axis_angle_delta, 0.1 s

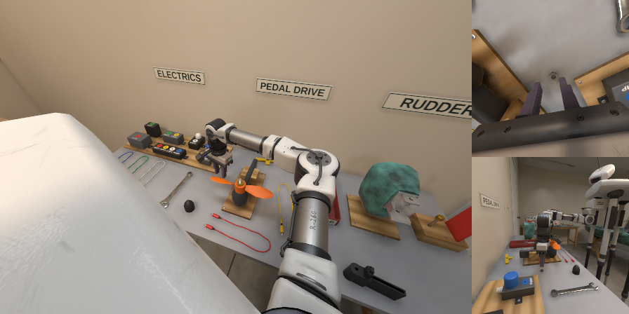R 589 470 53, 0 -2 -100, -6 100 -2, 32. Base. Camera 233 57 601, 57 51 -64, 67 -74 0

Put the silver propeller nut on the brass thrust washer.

position: 0.1 0.5 -1.3; rotation: 0.16 -0.18 0.97 2.1
base: 0.0 0.0 0.0
